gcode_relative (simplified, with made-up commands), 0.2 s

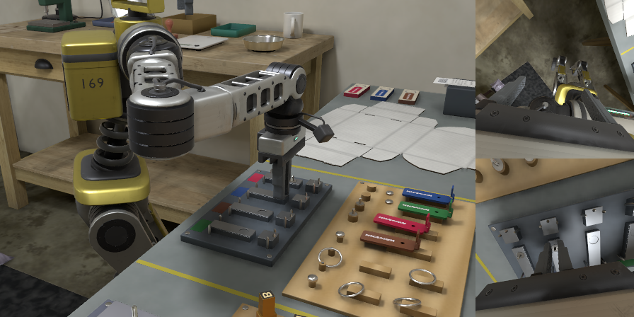R 253 -350 30, 0 0 -100, -68 -74 0, 13. L 180 214 303, 0 0 -100, 0 -100 0, 110. Base. Camera -52 -1162 457, 24 89 -39, 96 -26 0

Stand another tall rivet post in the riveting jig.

T1 G91 G1 X0.0 Y0.0 Z7.3 A0.0 B0.0 C0.0 S12.7
